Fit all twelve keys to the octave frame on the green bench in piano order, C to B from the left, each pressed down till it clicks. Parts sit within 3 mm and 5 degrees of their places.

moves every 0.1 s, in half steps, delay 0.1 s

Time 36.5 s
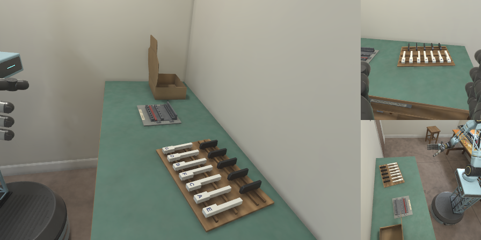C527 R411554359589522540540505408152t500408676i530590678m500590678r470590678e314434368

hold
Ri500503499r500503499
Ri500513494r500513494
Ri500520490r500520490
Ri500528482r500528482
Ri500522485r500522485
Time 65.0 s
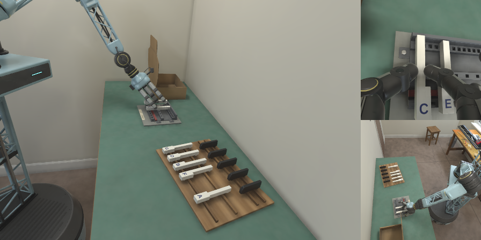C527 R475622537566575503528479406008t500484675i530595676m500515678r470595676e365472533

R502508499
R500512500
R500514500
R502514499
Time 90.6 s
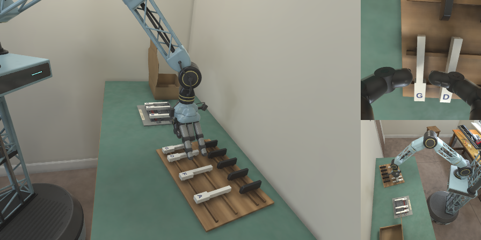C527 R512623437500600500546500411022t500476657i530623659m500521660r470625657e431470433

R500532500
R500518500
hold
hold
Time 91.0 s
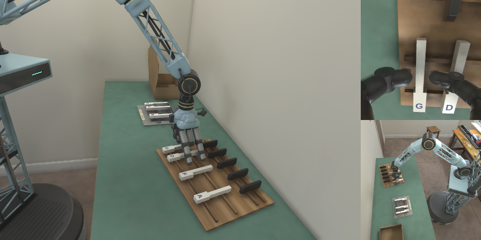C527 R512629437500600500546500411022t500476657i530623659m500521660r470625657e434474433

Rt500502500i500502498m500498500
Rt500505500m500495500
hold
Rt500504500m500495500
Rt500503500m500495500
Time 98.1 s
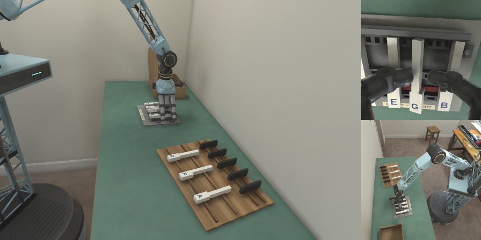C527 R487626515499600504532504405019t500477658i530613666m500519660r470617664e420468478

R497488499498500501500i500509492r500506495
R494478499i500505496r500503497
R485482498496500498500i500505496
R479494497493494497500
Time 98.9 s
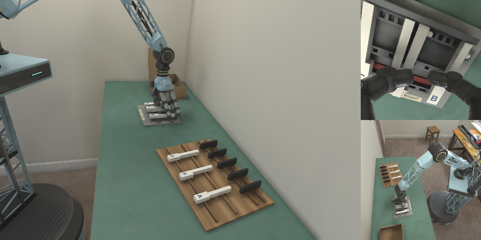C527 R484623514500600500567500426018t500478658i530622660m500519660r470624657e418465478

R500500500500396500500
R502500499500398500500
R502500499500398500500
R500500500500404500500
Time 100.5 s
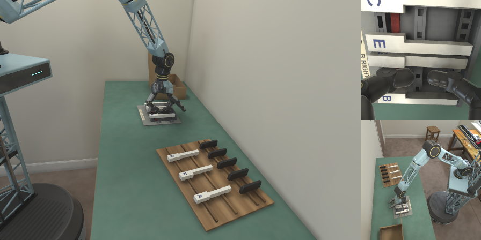C527 R484628514500600500595500532018t500478658i530622659m500519660r470624657e428471463

R500472500
R499468498
R497474499t500499500m500502500
R500484500501494502500t500496500m500504500
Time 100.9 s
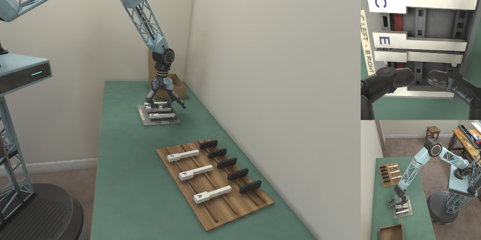C527 R484623514500600500595500532018t500478658i530622659m500519660r470624657e426468462

R498492501501488502500e504500483
R497498499500480500500e507504484
R494498501500472500500
R492498503500466500500
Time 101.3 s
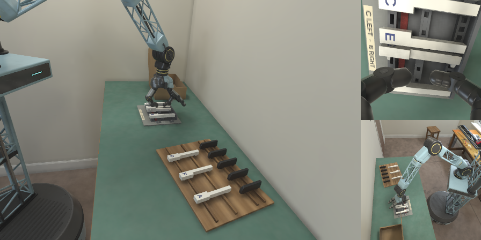C527 R483622515500600500590500543025t500475658i530622659m500523661r470624657e426467459

R494498501502464499500
R494498501502464499500
R492496503500464500500
R494498501500464500500
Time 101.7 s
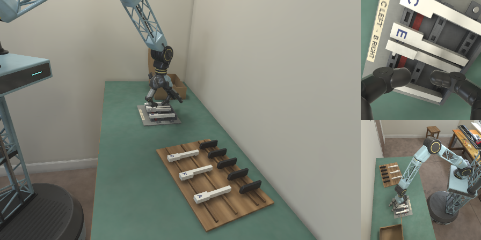C527 R482621515500600501576499566026t500474658i530622659m500523661r470624657e427468456

R492498503502466499500
R493498500502466499500
R494496501500464500500
R494496501500464500500
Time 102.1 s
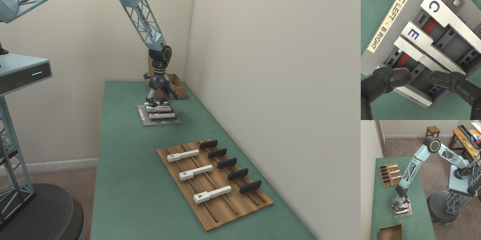C527 R480621516500600502555498583026t500474658i530622659m500523661r470624657e428468452

R492498503500464500500
R491498501500464500500
R492498503500464500500
R494498501502464499500
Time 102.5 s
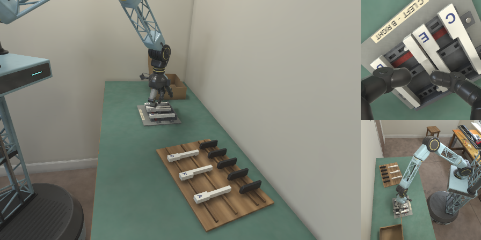C527 R479620516500600502530498595026t500474658i530622659m500523661r470624657e429469449

R492498503502466499500e510510475
R494498501500466500500e510510475
R494498501500464500500
R494496501500464500500
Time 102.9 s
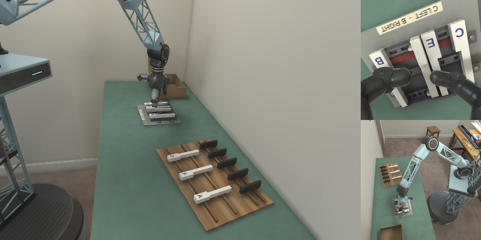C527 R477620517500600502503498600026t500474658i530622659m500523661r470624657e431471445

R492496503503464501500
R494498501503468501500
R496498500500472500500
R495498503500478500500
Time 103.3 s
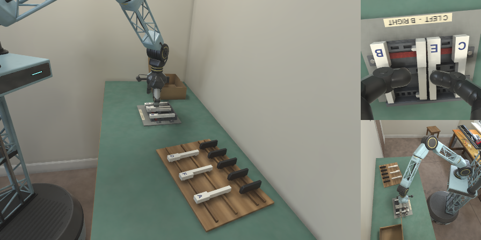C527 R476619517499600503478496597026t500474658i530622659m500523661r470624657e432472441

R497498502500486500500
R499500498500494500500
hold
hold
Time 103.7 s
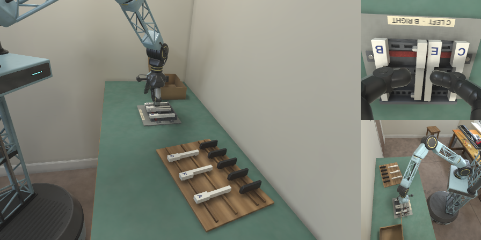C527 R475619518499600503469496595026t500474658i530622659m500523661r470624657e433473440

R499514503500504500500t500501500m500499500
R499528503500506500500
R499534503
R500528500
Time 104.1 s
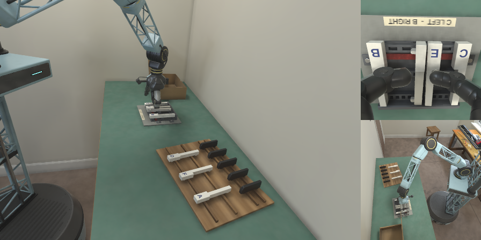C527 R475623518499600503471497596024t500475658i530622659m500523660r470624657e434474441

R499516498
hold
R500500500
Rt500502500i500503497m500498500
Rt500505500m500495500
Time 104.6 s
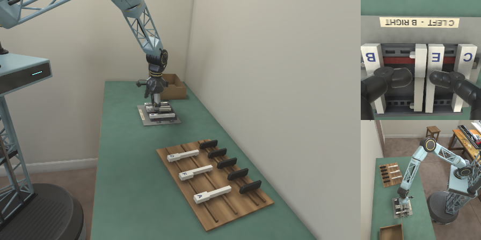C527 R475626518499600503471496596024t500475658i530622659m500522660r470624657e435477442

Rm500495500
Rt500504500i500503497m500494500
Rt500504500m500494500
Rm500494500
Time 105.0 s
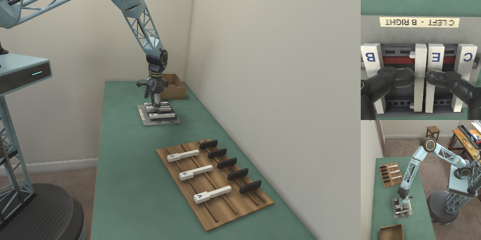C527 R475626518499600503471496596014t500480658i530621660m500517660r470624657e435477442

Rt500504500m500494500
Rt500504499m500494499
Rt500501498i500503497m500497498r500499501
Rt500503497i500501499m500494496r500496504
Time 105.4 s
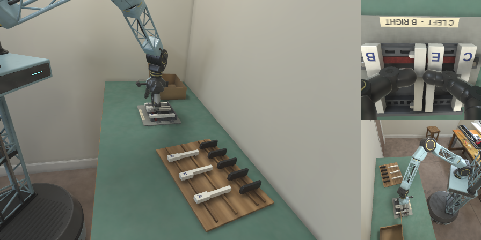C527 R475626518499600503471496596008t500481659i530621660m500513661r470624657e435477442

R500498500i500498502m500493495r500494505
R500488500t500506497i500497503m500491495r500492506
R500478500i500496503r500492506
R499472498t500507496i500496503m500490495r500492506
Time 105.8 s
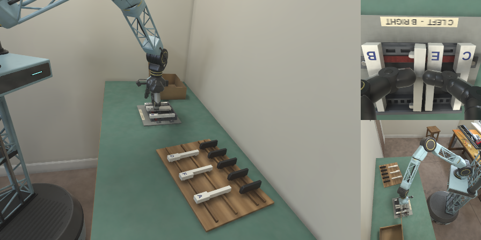C527 R475624518499600503471497596008t500481658i530618663m500512660r470617663e435476442

R499470498t500508496i500496503r500492505
R500472500i500498501m500488494r500492505
R498476501i500499501r500492505
R498486501t500509495i500499500m500487493r500492504
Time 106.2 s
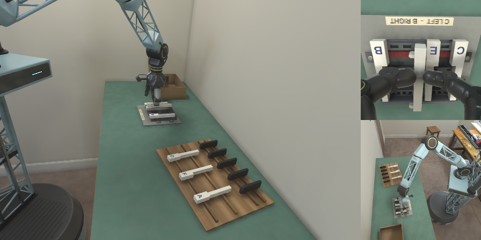C527 R475618518499600503471496596008t500481659i530609669m500513661r470608669e433472441

Rr500492504
Ri500501500r500492504
hold
R499498498i500503498r500495503
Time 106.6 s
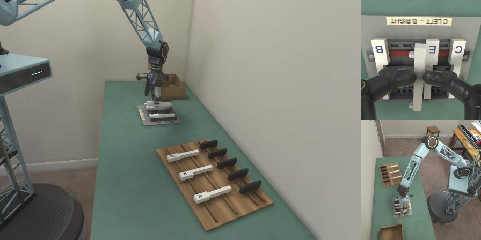C527 R475617518499600503471497596008t500481659i530606672m500513661r470599674e432471440

R501486494500502500500i500499500
R504474491501506497500i500497502
R504476491503514493500
R502486492505524490500i500496502
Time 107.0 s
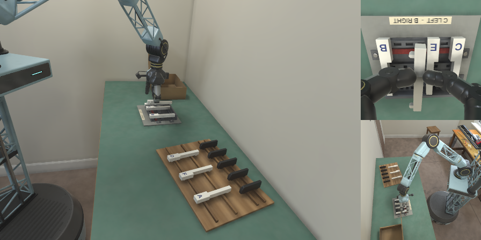C527 R476614517500600504474496597008t500481659i530606671m500513661r470595676e431469440

R502492492506530487500i500499501
R501490490507532484500e468458520
R501490487507534484500i500499500e465458527
R505492485508534486500i500503498
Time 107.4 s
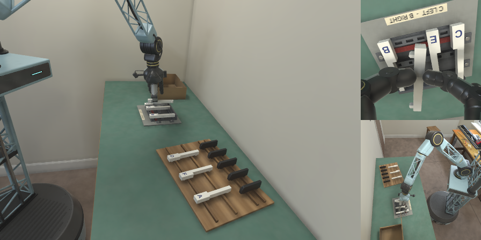C527 R476612515512599507496493600008t500481659i530605672m500513661r470595676e425461442

R506494487508534486500
R505494485505534485500
R504494483505532485500
R506496482505532485500
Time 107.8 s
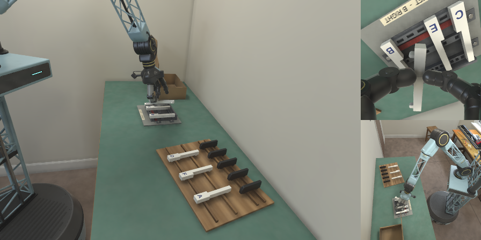C527 R478611512524597507521488597008t500481659i530605672m500513661r470595676e416452451

R506496480505532485500e454476566
R507496481505530485500e462484557
R507498481503528486500e468490551
R507500481504528488500e468492558
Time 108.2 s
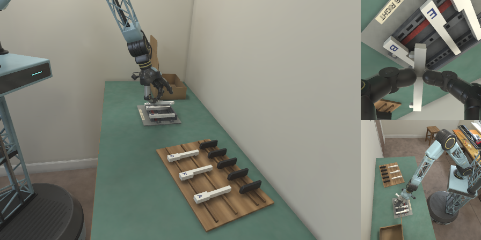C527 R480610507535593504541480589008t500481659i530605672m500513661r470595676e408447464

R506498482504526488500e467496561
R505498485504524488500e468498558
R505500485504526488500e479502542
R507500484504528488500e492504521
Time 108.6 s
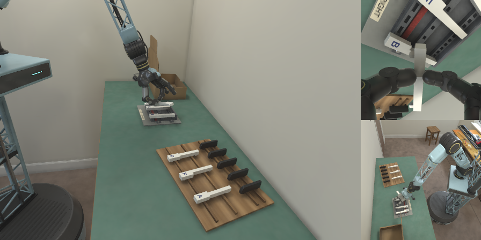C527 R481610504543590500556473578008t500481659i530605672m500513661r470595676e401446475

R508502483505530485500e500506512
R507502484505532485500
R505500485505534485500
R507500484507536484500
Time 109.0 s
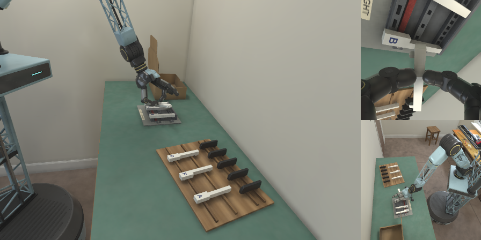C527 R483610500551585492569464563008t500481659i530605672m500513661r470595676e400447479

R508500483507534484500
R508502483505534485500
R507502484505534485500
R506500487504528488500
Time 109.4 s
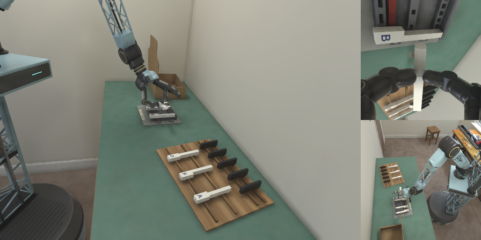C527 R485610496557580482578453541008t500481659i530605672m500513661r470595676e402450481

hold
hold
hold
hold
hold
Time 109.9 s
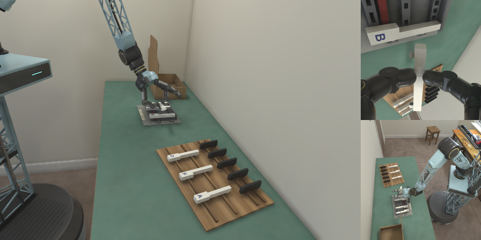C527 R485610495559578478579449534008t500481659i530605672m500513661r470595676e402451483

R499502498
hold
R499500498
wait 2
R503500493503516493500
R506500487506530487500
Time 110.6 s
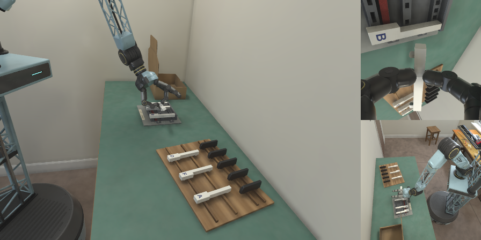C527 R485610494559578478579450534008t500481659i530605672m500513661r470595676e402451483

R507502484507534484500
R508500483507534484500
R510500482505534485500
R508502483505534485500
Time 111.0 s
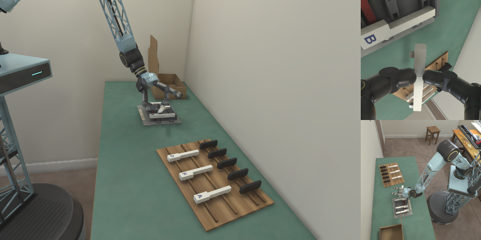C527 R487610491560573467579440512008t500481659i530605672m500513661r470595676e404455486

R508502483505534485500
R508500483505532485500
R510500482505532485500
R510500482508534486500
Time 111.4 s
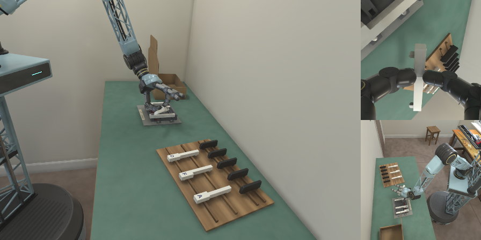C527 R489610487558568455572431490008t500481659i530605672m500513661r470595676e406459490

R510500482508534486500
R511500479505534485500
R512500481505534485500
R510500482506534487500
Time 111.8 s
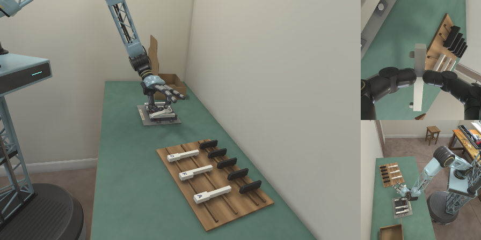C527 R491610483553564444558425469008t500481659i530605672m500513661r470595676e408463492

R511500479506534487500
R513500475505532485500
R524502455503526489500
R534500429500520493500
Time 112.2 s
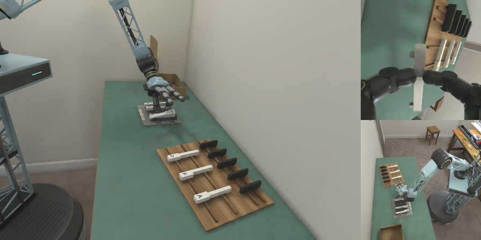C527 R493610478544562435540421453008t500481659i530605672m500513661r470595676e411468493

R543498410498514497500e532512464
R544500404496512498500e536514459
R547506402496510498500
R547512402497508499500
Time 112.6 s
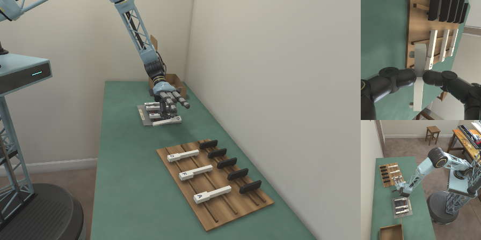C527 R501610460537559429531420449008t500481659i530605672m500513661r470595676e418471486

R540522414497508499500
R534534429498508497500
R520540457499506498500
R509536480
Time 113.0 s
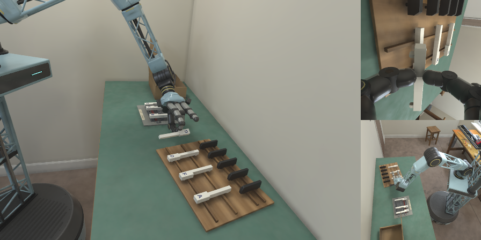C527 R510615442533558425527418449008t500481659i530605672m500513661r470595676e425478480

R501520494
hold
hold
hold
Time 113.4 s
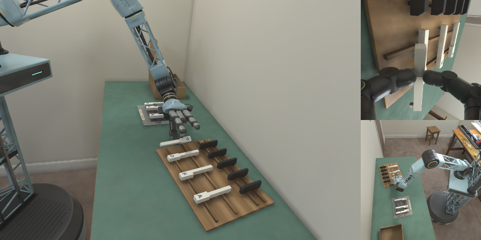C527 R511620439532557425526418449008t500481659i530605672m500513661r470595676e428482480

hold
R503514501
R504526502
R503526501
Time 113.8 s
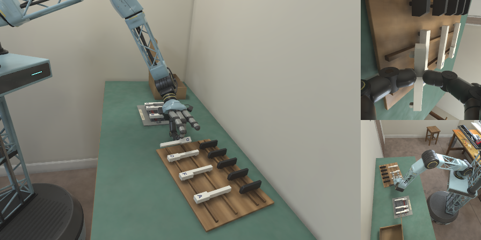C527 R511622439532558425526418449008t500481659i530605672m500513661r470595676e428483480

R500518500e508514497
R500514500
R500514500t500506497i500502499m500490495
R500508500t500502499i500501500m500496498
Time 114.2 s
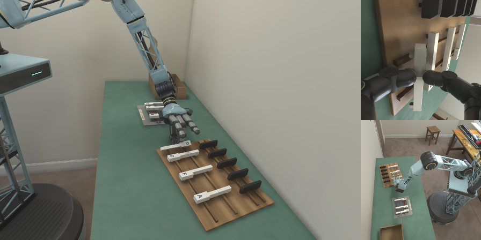C527 R512626439532557425526418449008t500482658i530605672m500513661r470595676e430487480

Rt500499500m500500499
Rt500498500
Rm500501499
Rt500497501
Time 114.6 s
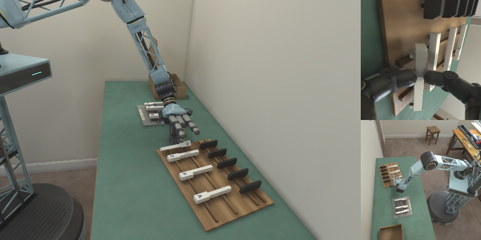C527 R512627439532558425526419448008t500482658i530605672m500514661r470595676e430487480

Rt500494501m500503500
Rt500489502i500507495m500507500r500510495
Rt500489502r500517491
Rt500490501i500513490r500520488
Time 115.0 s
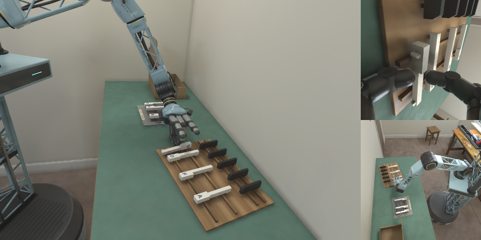C527 R512627440532558425526419448017t500478658i530606671m500518661r470599674e430487480

Ri500511492m500502499r500516489
Rr500514490
Ri500513489r500510492
R499504498i500509492
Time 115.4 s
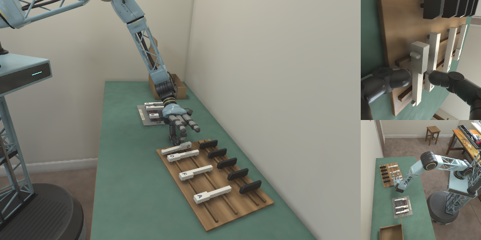C527 R512626439532558425526419448024t500474657i530616665m500521660r470620661e430487480

R500504500i500508493
R498502504t500497502i500505496
R497498507i500505496r500501499
R495496508t500498502
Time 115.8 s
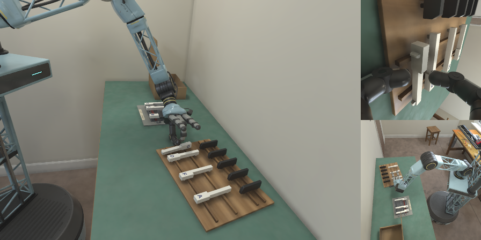C527 R511626440532558425526419448025t500473657i530623658m500521660r470624657e430487480

R494496509
R495494508
R498492508t500503500i500502498
R498492508t500505499
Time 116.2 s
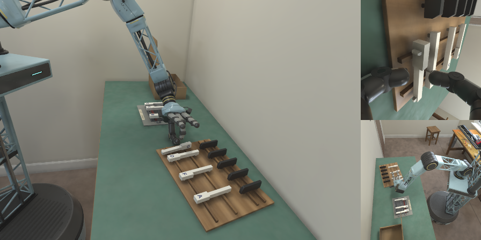C527 R511625441532558425526418449026t500472659i530623659m500521660r470625657e429486481

R495492508
R495486508
R495478508
R495468508
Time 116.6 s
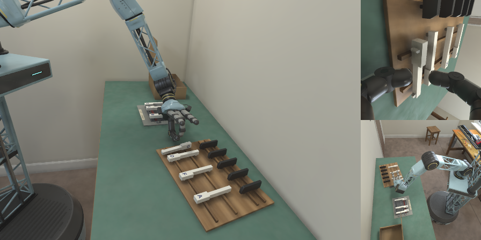C527 R510623443532558425526418449022t500476658i530623659m500521660r470625657e428484482

R494462509
R496466509
R497476507500500500500
R499488503
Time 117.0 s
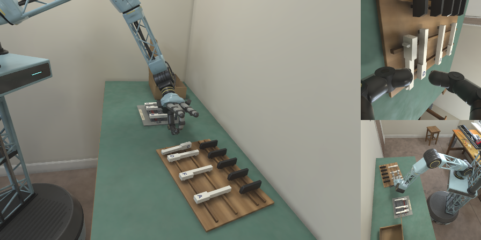C527 R509616445532558425526418449022t500476658i530623659m500521660r470625657e425479482

hold
hold
hold
R499480498e496486490
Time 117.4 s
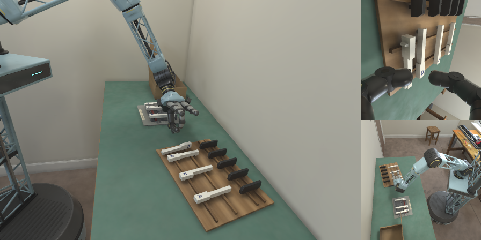C527 R509615445532558425526418449022t500476658i530623659m500521660r470625657e424478482

R499464498501502502500e493474481
R500468496505512504500
R503484493510524508500
R506496494515530512500
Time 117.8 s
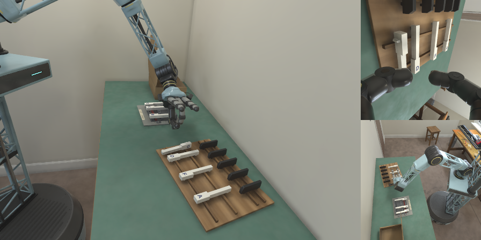C527 R509609445527560424524420445022t500476658i530623659m500521660r470625657e424474479

R504498491517532513500
R503498489517534513500
R504498488516534514500
R505498490516534514500
